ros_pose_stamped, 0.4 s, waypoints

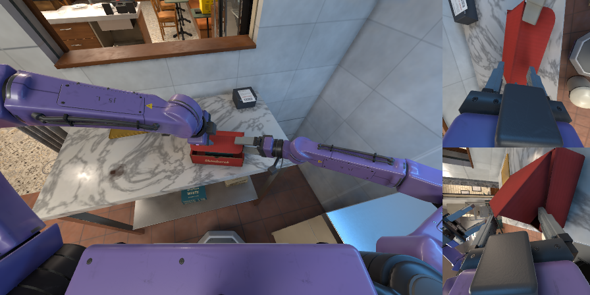R 467 -84 129, 35 87 -34, 19 -42 -89, 90. L 455 42 213, 48 -22 -85, -86 7 -51, 50. Base. Head 0 55. Camera 118 1 613, 57 0 -82, 0 -100 0
right_pose: {position: {x: 0.4669, y: -0.0843, z: 0.1294}, orientation: {x: -0.818, y: 0.017, z: -0.200, w: 0.539}}
right_gripper: {position: 0.0902}
left_pose: {position: {x: 0.4551, y: 0.0420, z: 0.2131}, orientation: {x: -0.635, y: 0.722, z: -0.251, w: 0.113}}
left_gripper: {position: 0.0503}
base: {forward: 0.0000, left: 0.0000, turn_left: 0.000}
head: {pan: -0.001, tilt: 0.961}

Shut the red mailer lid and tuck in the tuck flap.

right_pose: {position: {x: 0.4686, y: -0.0861, z: 0.1186}, orientation: {x: -0.824, y: 0.024, z: -0.190, w: 0.534}}
right_gripper: {position: 0.0929}
left_pose: {position: {x: 0.4629, y: 0.0181, z: 0.1731}, orientation: {x: -0.632, y: 0.712, z: -0.265, w: 0.154}}
